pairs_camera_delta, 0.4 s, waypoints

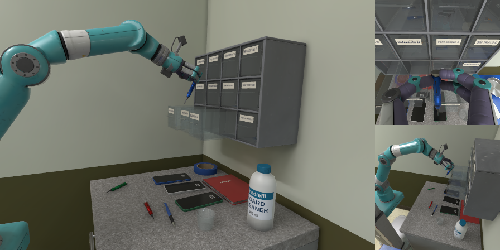R 32 -145 700, 80 43 42, 43 8 -90, 6, tips 0 -12 108, 10 9 109, -10 9 109. Camera 372, 2 -99 -15

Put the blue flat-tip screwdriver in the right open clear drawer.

position x=+40 y=-16 z=+1 rotation rx=+8.5 ry=+5.4 rz=-5.0 grip=-6 thumb thumb_x=+0 thumb_y=+9 thumb_z=-5 index index_x=+0 index_y=-8 index_z=-4 middle middle_x=+0 middle_y=-7 middle_z=-4
